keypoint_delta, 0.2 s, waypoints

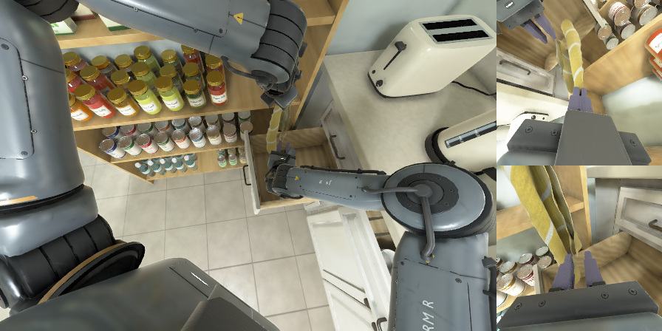R 147 615 328, 22 38 90, 97 0 -24, 22. L 94 406 379, 20 87 46, -69 -21 69, 2. Base. Head 31 69. Camera 1429, 0 93 36, 100 0 0

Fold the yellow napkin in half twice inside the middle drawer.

R504504517499500501499500501 L500500500503500497497498503 B500500500
